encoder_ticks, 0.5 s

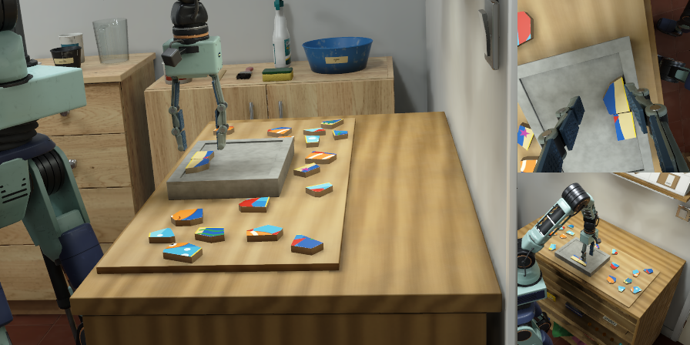R joints 14 37 44 119 -40 39 -65, 415 159 109, -1 1 -100, -86 -52 0, 60. Torso joints 414. Base. Camera 1460 -954 491, -61 74 -29, 78 62 -7
2210,2468,2547,3406,1597,2497,1305,60,414,0,0,2048

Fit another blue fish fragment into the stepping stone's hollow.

2353,2566,2544,3232,1585,2589,1024,60,414,0,0,2048
